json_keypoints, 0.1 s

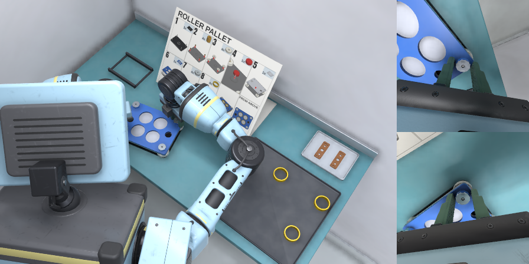R 563 -170 49, 0 0 -100, -66 -76 0, 32. L 500 20 50, 0 0 -100, -37 93 0, 32. Base. Camera -142 -366 1231, 49 9 -87, 14 -99 -2
{"right": {"points": [562.9, -170.4, 168.5, 579.7, -150.4, 48.5, 545.5, -189.9, 48.5]}, "left": {"points": [499.9, 20.2, 169.9, 490.8, 44.2, 49.8, 510.0, -4.4, 50.0]}, "base": [0.0, 0.0, 0.000]}

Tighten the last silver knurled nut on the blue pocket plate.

{"right": {"points": [562.8, -170.1, 168.7, 571.0, -145.4, 48.6, 554.0, -194.8, 48.7]}, "left": {"points": [500.2, 19.9, 169.3, 481.3, 37.5, 49.2, 520.1, 2.4, 49.4]}}
